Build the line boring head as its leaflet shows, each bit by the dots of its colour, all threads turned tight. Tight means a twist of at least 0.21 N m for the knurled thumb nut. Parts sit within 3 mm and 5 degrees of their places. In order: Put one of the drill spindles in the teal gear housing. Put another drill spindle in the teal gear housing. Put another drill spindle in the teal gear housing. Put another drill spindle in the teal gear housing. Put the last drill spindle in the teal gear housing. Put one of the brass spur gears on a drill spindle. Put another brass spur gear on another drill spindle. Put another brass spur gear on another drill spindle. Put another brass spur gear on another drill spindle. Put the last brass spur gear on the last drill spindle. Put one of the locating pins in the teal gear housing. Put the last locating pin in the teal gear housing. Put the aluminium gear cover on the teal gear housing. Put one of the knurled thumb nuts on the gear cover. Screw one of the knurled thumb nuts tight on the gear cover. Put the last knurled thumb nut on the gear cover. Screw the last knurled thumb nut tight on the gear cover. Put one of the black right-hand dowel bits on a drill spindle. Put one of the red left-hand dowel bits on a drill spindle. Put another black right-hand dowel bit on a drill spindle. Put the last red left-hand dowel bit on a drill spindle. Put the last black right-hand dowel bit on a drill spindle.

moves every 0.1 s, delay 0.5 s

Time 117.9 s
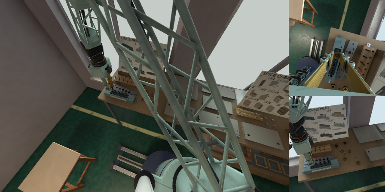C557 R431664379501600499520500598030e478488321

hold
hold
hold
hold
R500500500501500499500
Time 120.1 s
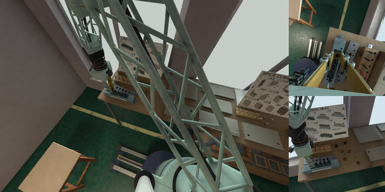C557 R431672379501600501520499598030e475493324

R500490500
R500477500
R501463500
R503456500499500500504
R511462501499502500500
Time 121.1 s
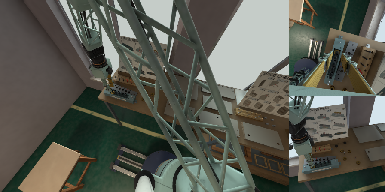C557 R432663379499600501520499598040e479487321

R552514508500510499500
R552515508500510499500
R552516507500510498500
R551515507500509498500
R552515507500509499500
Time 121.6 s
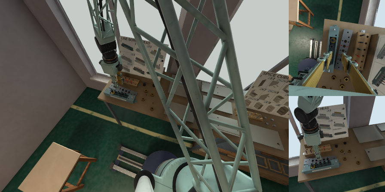C557 R452661382499600500534501594044e491481323

R551516507500510499500
R547520507501510498500
R542525506500508498500
R528525503500505498500
R513521502
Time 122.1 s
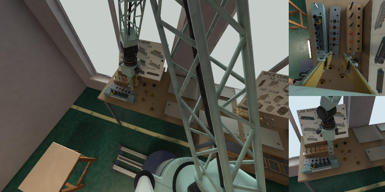C557 R480669386499600500550501586044e506482332

R503512499
hold
hold
hold
hold
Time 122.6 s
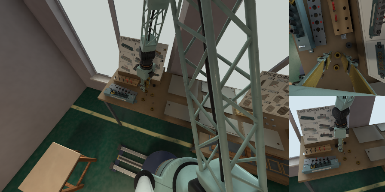C557 R503680389498600499563502577044e518488343

hold
R500504500
R500508500
R500510500
R500508500
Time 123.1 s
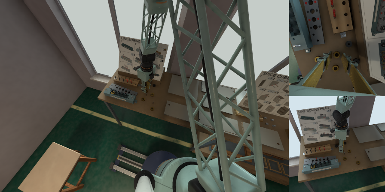C557 R504683389500600500563500577044e518490345

hold
hold
R500500500500501500460
R500500500500501500460
R500500500500500500460
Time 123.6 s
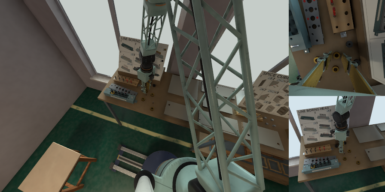C557 R504686389500600500563500577044e517493346

R500500500500500500461
hold
hold
R500498500
R499489500
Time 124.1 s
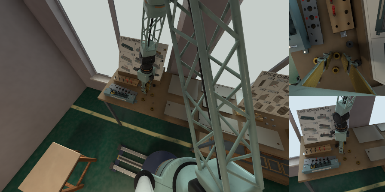C557 R504687389500600500564500577039e517493347

R495479499500499500500
R484469496500497500500
R472466495500496500500
R461472492499495500500
R453481491499494500500
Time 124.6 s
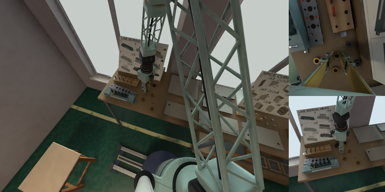C557 R504686389500600500564500577030e517493347

R449487491499493500500
R448488490499493501500
R448489491500493501500
R449489490500493502500
R449488490500493502500
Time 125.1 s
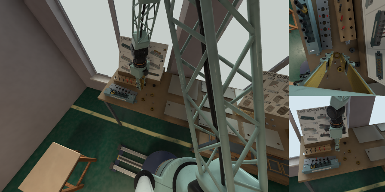C557 R490671387500600501559499581030e512483336

R449490490499493502500
R450493490499493501500
R454497491500493501500
R467503494500495502500
R482509497
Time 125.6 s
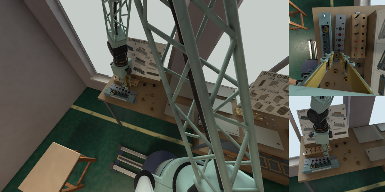C557 R462664382501600501547499588030e496481326

R493510499
R499506499
R501503500
R501503501
R500503500
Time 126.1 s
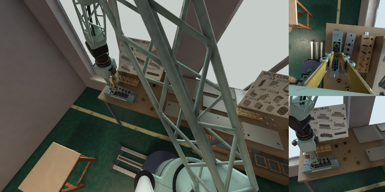C557 R440663377502600500537499593030e483484320

R500502500
R500501500
hold
hold
hold
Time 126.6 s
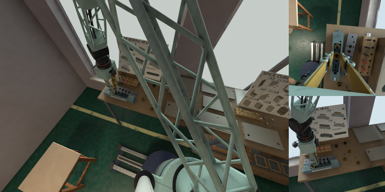C557 R439666377500600500537500593030e481486321

hold
R500500500501499501500
R500501500
hold
R500501500
R500501500
R500503500
R500503500
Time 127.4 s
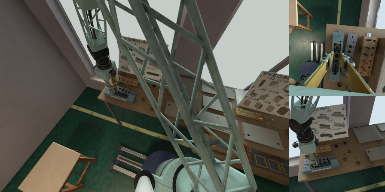C557 R439666377499600501537500593030e481486322

R500502500
hold
hold
hold
R500509500
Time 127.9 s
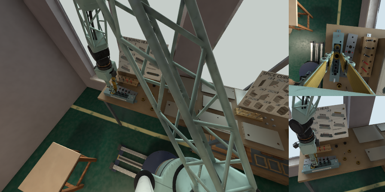C557 R439667377499600501536499593030e481486322

R500519500
R500523500499500499500
R500520500499500499510
R500512500
hold
